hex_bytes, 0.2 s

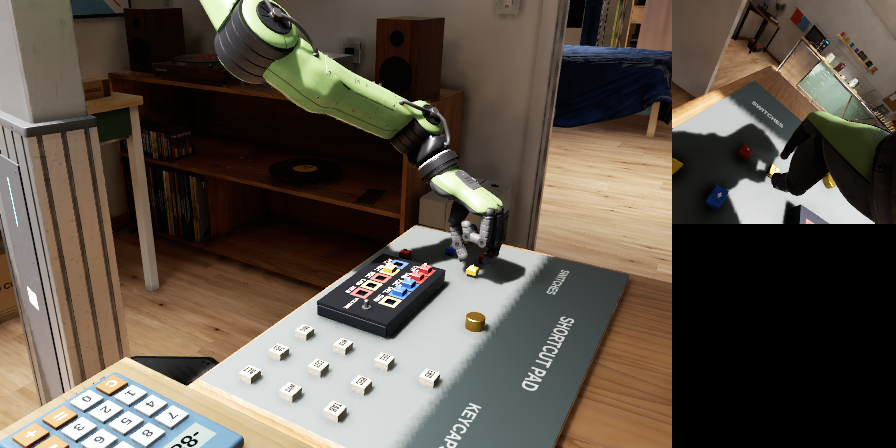R 221 400 862, 1 99 -15, 83 -9 -55, 13, tips 15 27 124, 15 66 125, 7 44 74, -10 40 66. Base. Camera 445, 0 37 93, 100 0 0

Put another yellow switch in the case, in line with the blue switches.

8147E08CE85180C814EE48028328008037C57F6800800800800800800800800800
